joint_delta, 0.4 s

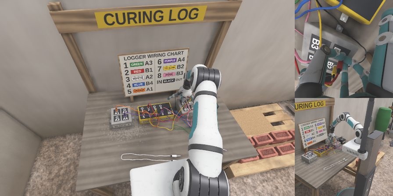R joints 21 68 66 0 46 7, 681 -242 95, 1 -1 -100, 88 -47 1, 3, tips 0 -12 133, 113 -37 129, 6 1 135, -3 10 136, -112 -36 130. Torso joints 884. Base. Camera 21 173 976, 63 -12 -77, -18 -98 0

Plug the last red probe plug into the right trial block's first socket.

R502506500501496497497t500510492i495502505m490494492r507485490l504501503 B500500500
